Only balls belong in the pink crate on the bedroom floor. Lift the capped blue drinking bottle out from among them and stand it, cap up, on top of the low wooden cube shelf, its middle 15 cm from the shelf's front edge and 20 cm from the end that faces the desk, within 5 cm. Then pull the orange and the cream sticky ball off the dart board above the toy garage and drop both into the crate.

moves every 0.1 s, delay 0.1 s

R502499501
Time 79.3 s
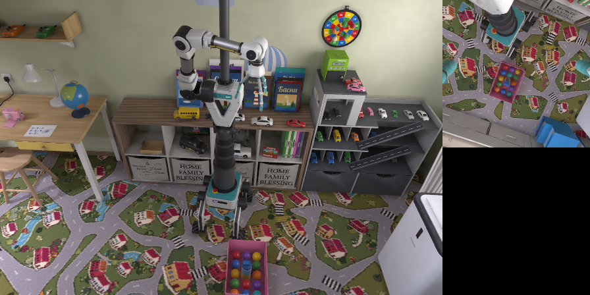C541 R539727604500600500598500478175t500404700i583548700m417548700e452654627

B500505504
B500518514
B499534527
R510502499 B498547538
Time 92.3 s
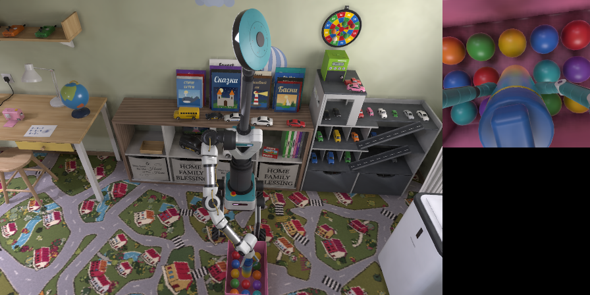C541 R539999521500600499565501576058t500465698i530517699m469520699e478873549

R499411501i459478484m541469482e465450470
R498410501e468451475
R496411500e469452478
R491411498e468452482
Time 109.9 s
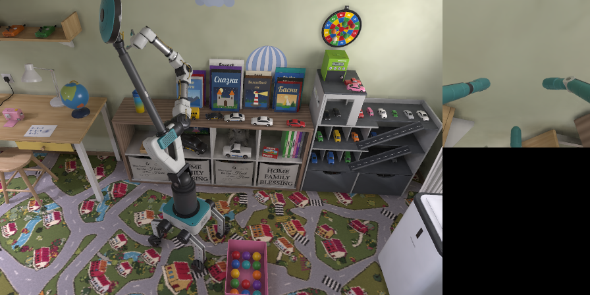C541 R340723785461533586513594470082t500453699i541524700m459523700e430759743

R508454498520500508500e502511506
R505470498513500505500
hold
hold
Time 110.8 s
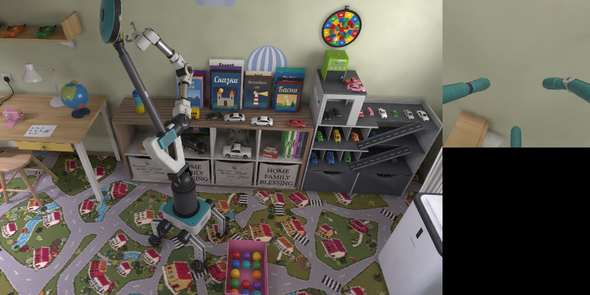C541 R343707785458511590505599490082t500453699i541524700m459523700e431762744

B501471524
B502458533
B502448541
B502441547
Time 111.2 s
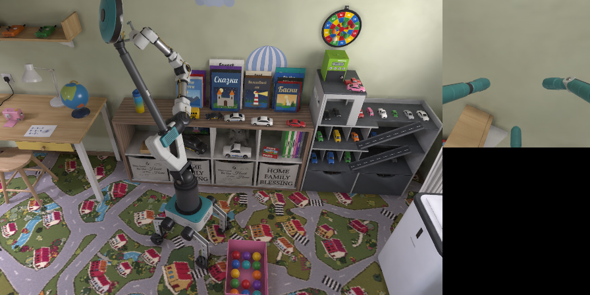C541 R336707787453511588506599491082t500453699i541524700m459523700e428762754

B503438551
B504437552
B503439551
B503443547
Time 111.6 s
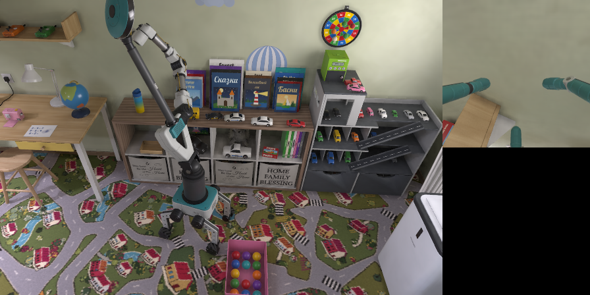C541 R322708797441511580507599491082t500453699i541524700m459523700e417762775

B502450541
B502460534
B501472524
B501484513
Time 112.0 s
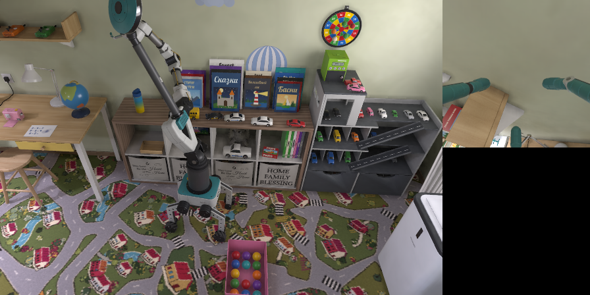C541 R307708802431511571508599492082t500453699i541524700m459523700e402761792

B499495504
B495500501
B489501501
B482500502
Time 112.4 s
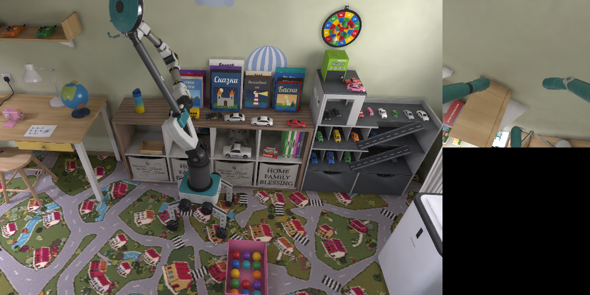C541 R305707799429511570508599493082t500453699i541524700m459523700e403761792

B476499503
B471499504
B466499504
B461500505
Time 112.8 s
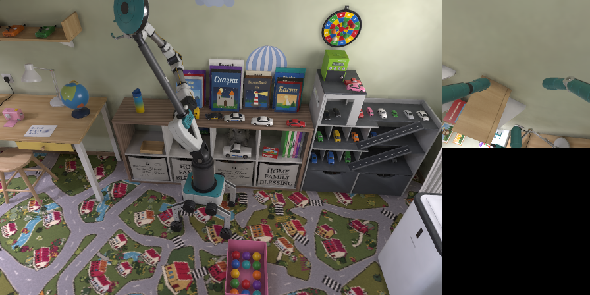C541 R315707797429511569508599493082t500453699i541524700m459523700e414762790

B456500506
B451500506
B446500507
B442500508
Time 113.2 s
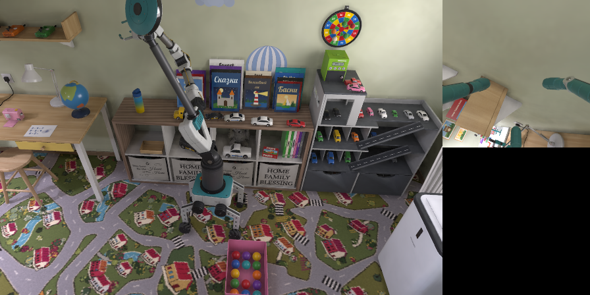C541 R329707792428511568508599493082t500453699i541524700m459523700e426762787

B439500508
B435499508
B432499509
B430499509
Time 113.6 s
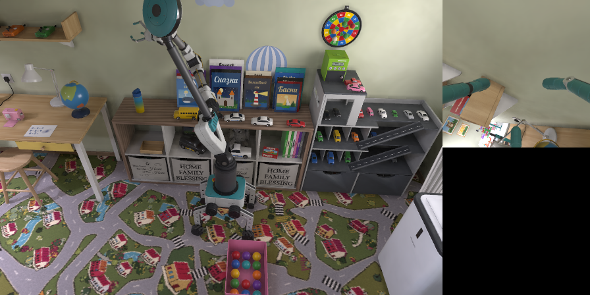C541 R351707785426511567508599493082t500453699i541524700m459523700e449762782

B428499509
B426499510
B425500510
B424500510
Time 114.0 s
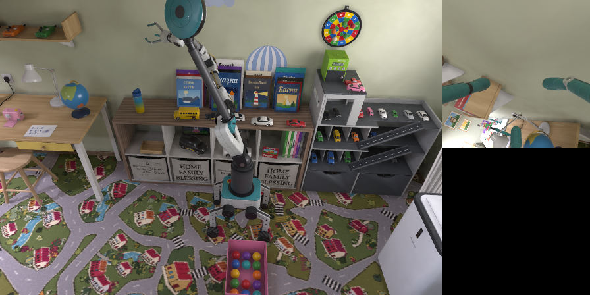C541 R382707777424511564509599493082t500453699i541524700m459523700e482762776

B424499510
B424499510
B425499510
B426499510
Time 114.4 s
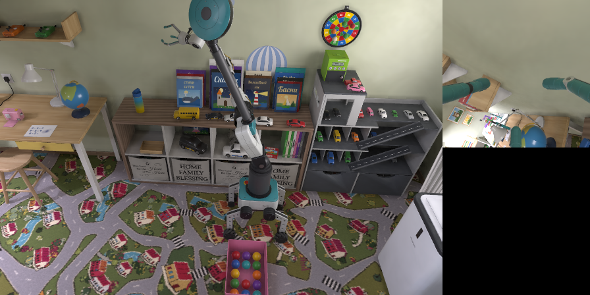C541 R410707769422511562509599493082t500453699i541524700m459523700e510762772

B428499509
B430500509
B433500509
B435499509
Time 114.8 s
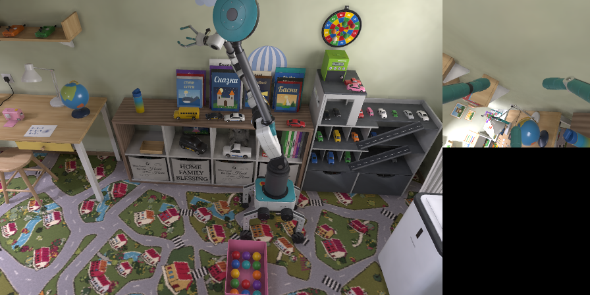C541 R437707763421511560509599494082t500453699i541524700m459523700e537762768

B439499508
B443500507
B447500507
B451500507
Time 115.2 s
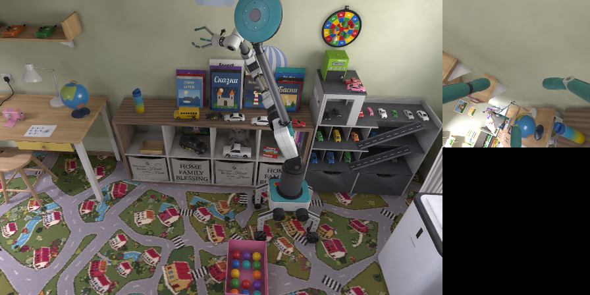C541 R457707759419511558509599494082t500453699i541524700m459523700e554762767

B456499506
B461499505
B466500504
B471500503
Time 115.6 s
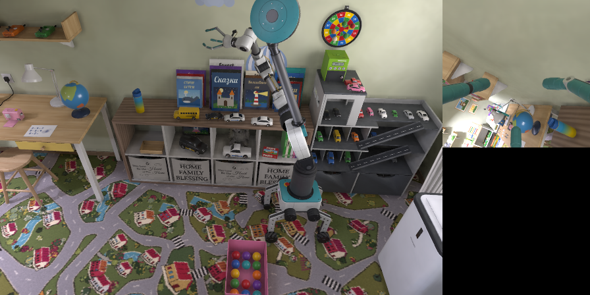C541 R476707756418511557509599494082t500453699i541524700m459523700e574762765

B477500503
B483500503
B489500501
hold
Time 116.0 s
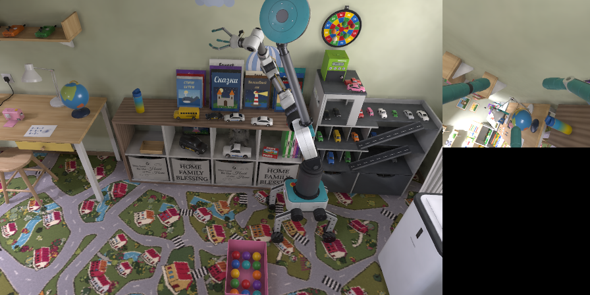C541 R483707754418511556509599494082t500453699i541524700m459523700e580762765

B498504498
B497512494
B494523489
B491533484
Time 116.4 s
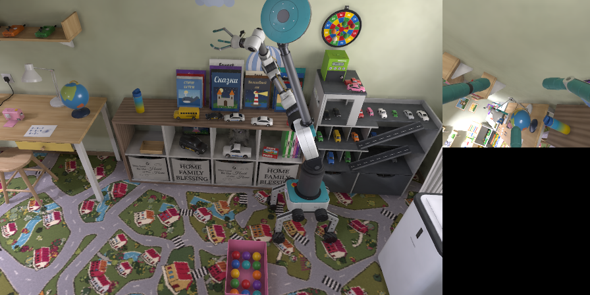C541 R486708755419511557509599493082t500453699i541524700m459523700e584761761

B488542479
B486550475
B485556471
B483561469
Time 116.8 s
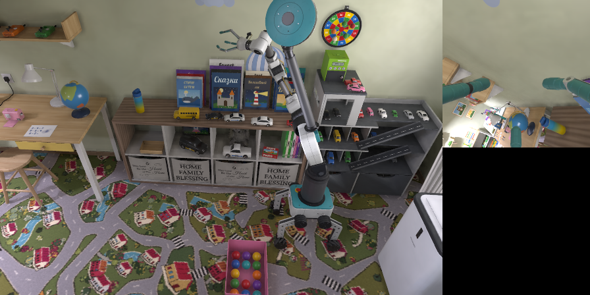C541 R497707747422511561509599493082t500453699i541524700m459523700e594761750

B482564467
B482566466
B482567466
B482566467
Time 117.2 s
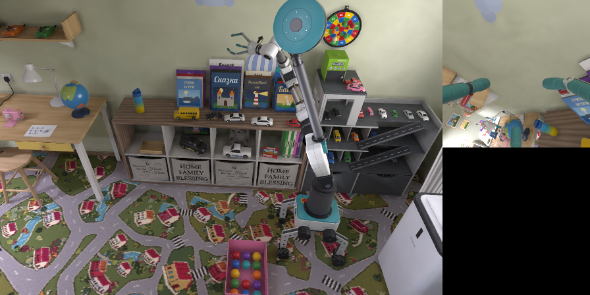C541 R516707734428511568508599493082t500453699i541524700m459523700e612761728

B483562468
B485557470
B486551474
B488544478
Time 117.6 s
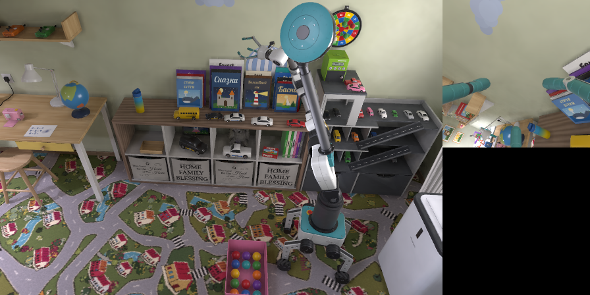C541 R532707720435511575507599492082t500453699i541524700m459523700e628762706

B490535482
B493525487
B495515492
B498506496
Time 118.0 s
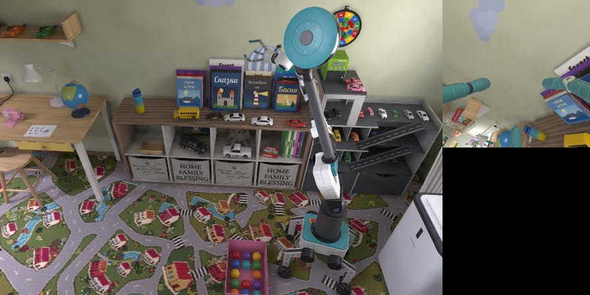C541 R541707711439511578507599492082t500453699i541524700m459523700e636762693

B499500492
B500497482
B499497469
B498496457
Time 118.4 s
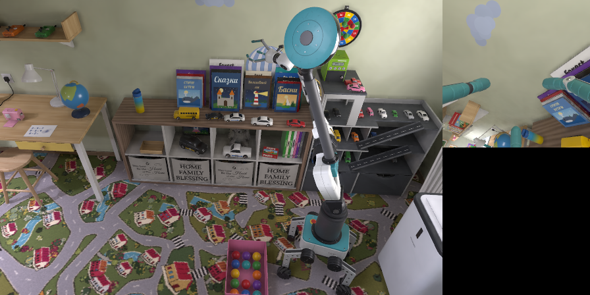C541 R546708715442511580507599491082t500453699i541524700m459523700e641762692

B497495446
B497494438
B496494431
B496493425
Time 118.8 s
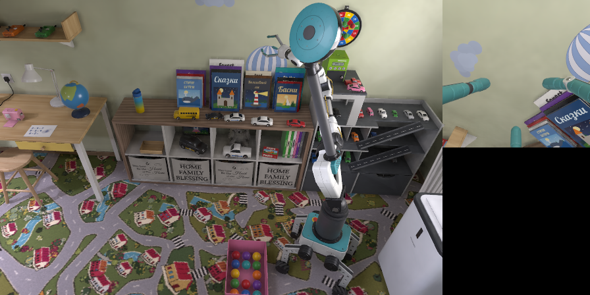C541 R579707736456511589505599490082t500453699i541524700m459523700e672762697

B496493422
B496492421
B495492421
B495493424
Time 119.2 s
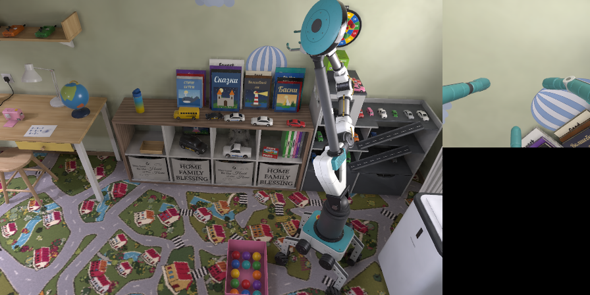C541 R620707752475511596503599489082t500453699i541524700m459523700e699762696

B496494429
B497494435
B497495443
B497495454
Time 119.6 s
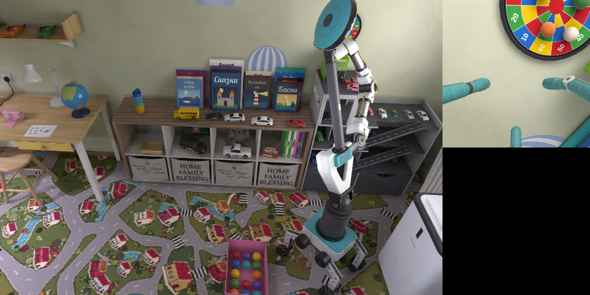C541 R671707760498511599501599489082t500453699i541524700m459523700e738762687

B498496465
B499498477
B500499489
hold
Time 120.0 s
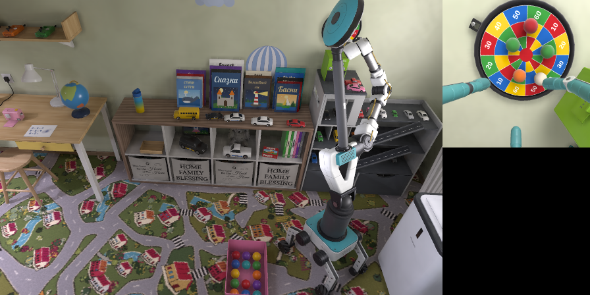C541 R691707760507511599499599489082t500453699i541524700m459523700e748762682

hold
hold
hold
hold
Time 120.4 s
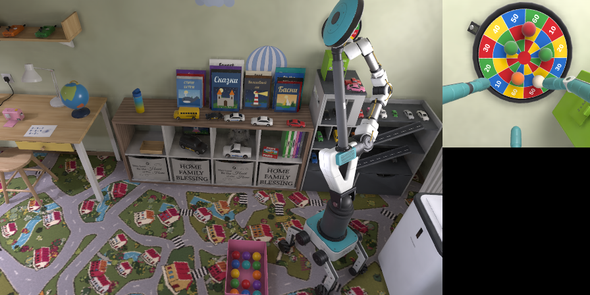C541 R691707760507511599500599489082t500453699i541524700m459523700e749761682

hold
R500501511t500502501i499499500m502499500
R500504525t500507501i494496500m507497500
R500508540t500512500i490494500m511494500
R500510547t500511500i490494500m510494500
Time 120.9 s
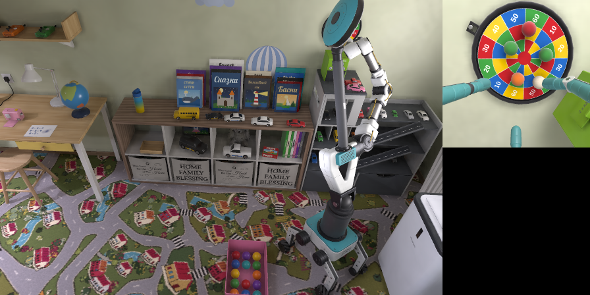C541 R691708763507511599500599489077t500455700i539523700m461522700e749762683

R500510550501499500500t500509498i489494498m511493498
R501510551t500502500i499499500m502499500
R501509549i499500500m500501500
R502507545t500499501i502501501m498502501
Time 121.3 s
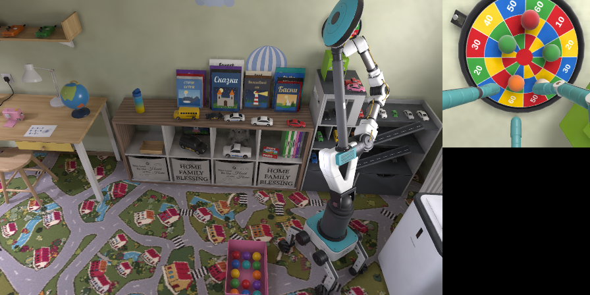C541 R692711779507511599499599489050t500468699i527516699m473515699e746766686

R501504539
R501503534
R501502529
R501501523
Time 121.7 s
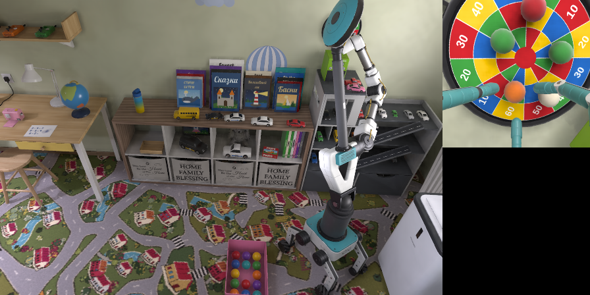C541 R692714795506511599500599489054t500467700i529517700m471517700e742767689

R501500514
R500499506
R500498501500500500500
Re501500499
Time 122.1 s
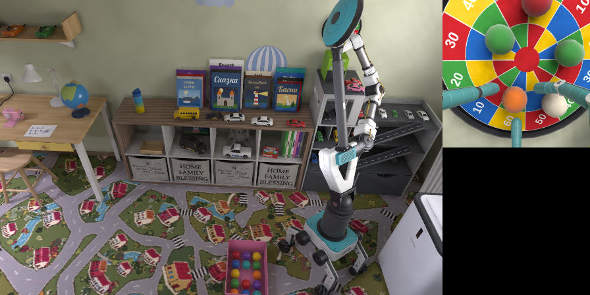C541 R692715800506511599500599489054t500467700i529517700m471517700e741767689

hold
hold
hold
hold
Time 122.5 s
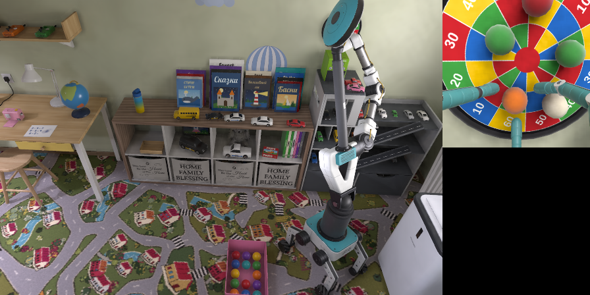C541 R693715800506511599499599489054t500467700i529517700m471517700e741767689

Rt500506500i495497500m505497500
Rt500512500i490494500m510494500
Rt500513500i489494500m511493500
Rt500512500i489494500m511493500
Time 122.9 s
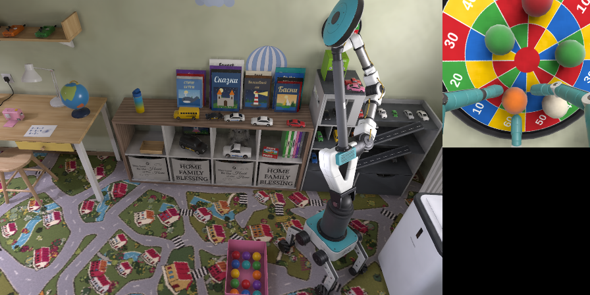C541 R693715800506511599500599489038t500475700i523513700m478513700e741767689

R499499498t500503499i498499499m502499499
Rt500506497i493495496m508494496
Rt500510495i487492494m514491493
Rt500508497i490494496m511493496
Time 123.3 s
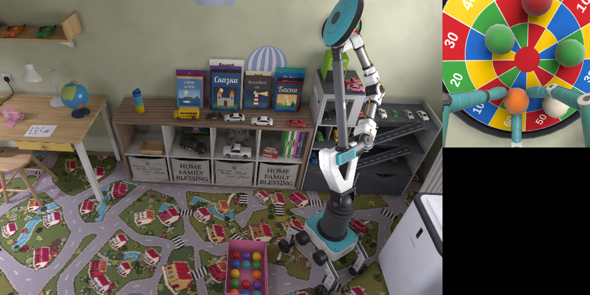C541 R693715800506511599500599489031t500479699i519511699m481512699e741767689

R499497493
R499496484
R498495473
R497494462
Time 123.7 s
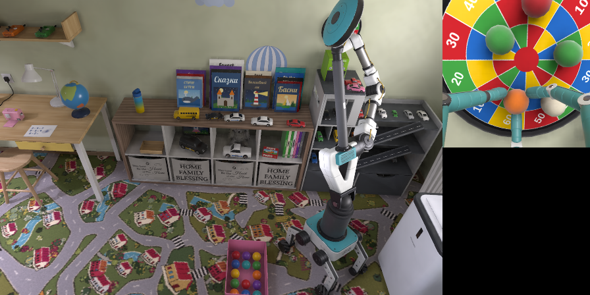C541 R692714798506511599500599489030t500479698i518511698m482511699e742767689

R496492453
R496491445
R496489439
R495488437
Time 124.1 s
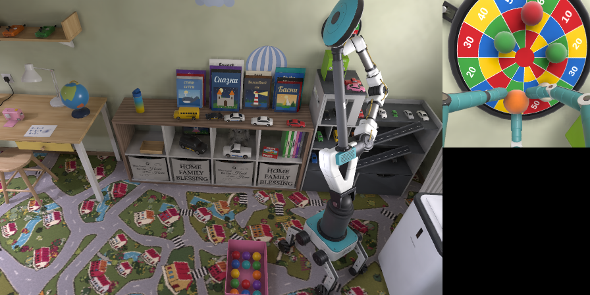C541 R691712784506511599500599489029t500480698i518510698m482511699e745767687

R496490447t500509498i489494497m512493496
R498493466t500510497i487493496m513492495
R499497483t500508498i489494497m512493496
Rt500506499i492496498m509495497
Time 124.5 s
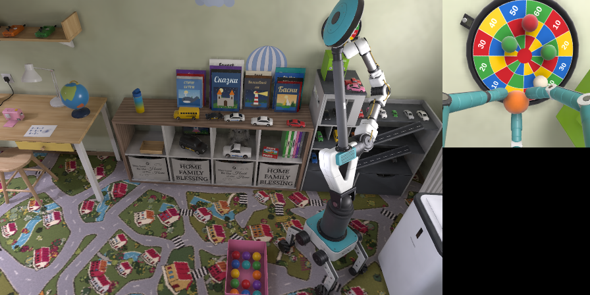C541 R691710768506511599500599489027t500480698i517510698m483511698e748764684

R499498497
hold
Ri492495498
hold
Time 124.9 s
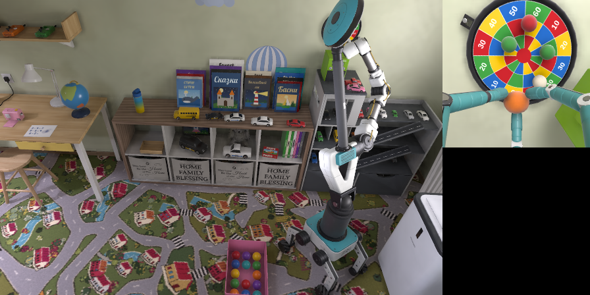C541 R690710768506511599499599489027t500480699i517511698m483511698e748764684

R498499487500496501500e508503497
R493499468499490502500e514510497
R490501446499483504500e520516497
R486503429499477504500
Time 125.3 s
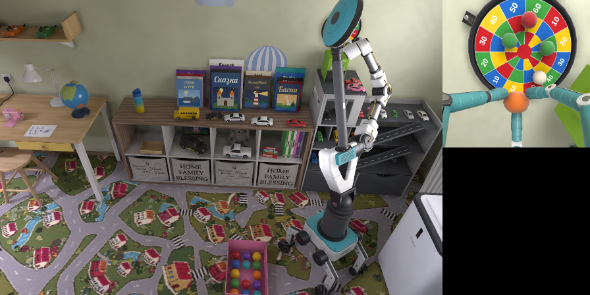C541 R689710763501512599499599488027t500480699i517510698m483511698e749765684

R485508421498474504500t500507498i490495497m510493497
R484514418497472503500t500508497i488494496m512492496
R483520419496472502500t500510497i487493495m514492495
R483527421496472500500
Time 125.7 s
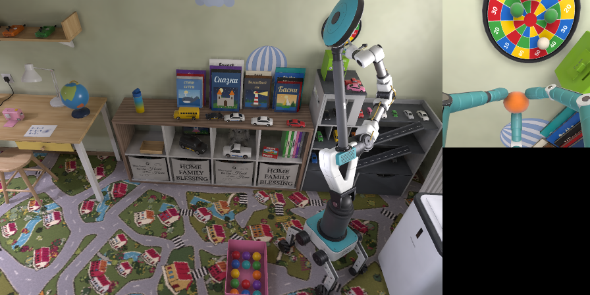C541 R683713739473513595498599486026t500481698i517510698m483510698e757770682

R482533423496472499500
R481539427495472498500
R479545432493473497500i488493496e529530487
R477551438492474496500
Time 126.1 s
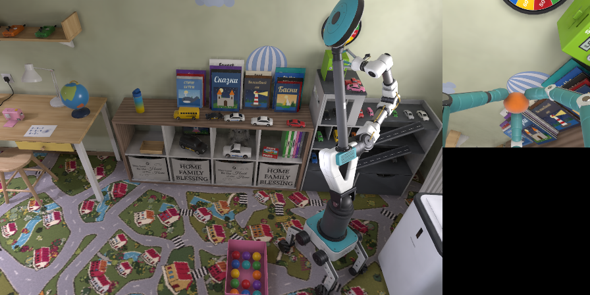C541 R674727712443517581504598482026t500481698i516510698m483510698e767780678

R475557445491475495500
R472563453489475493500
R470567461488476492500
R469570467487478492500
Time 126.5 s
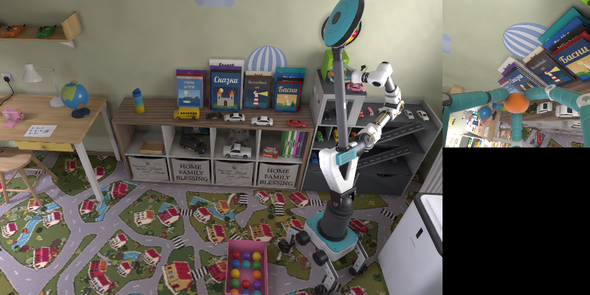C541 R666744697428527564515596476025t500481698i516510698m483510698e773786675

R469573472487480492500
R469575476487481492500
R469576481487483493500
R470577486486485493500
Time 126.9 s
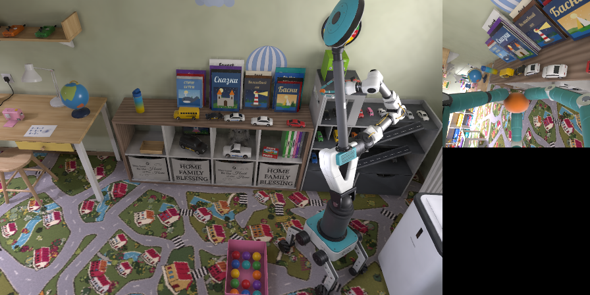C541 R656769687419541543529590468025t500482698i516510698m484510698e778795672

R471578490486487493500
R472580492486488493500t500506498i491494497m511494496
R473581494487489493500t500505499i493495498m509495497
R475581495489491493500t500504499i493496498m508495497
